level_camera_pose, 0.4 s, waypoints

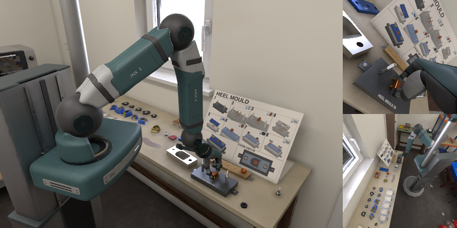R 164 641 785, 12 98 -13, 75 0 66, 13, tips 15 27 124, 15 64 126, 7 45 63. Base. Camera 682, -1 43 90, 100 2 0
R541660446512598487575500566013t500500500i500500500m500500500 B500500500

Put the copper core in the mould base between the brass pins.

R541662446t500498500i500501500
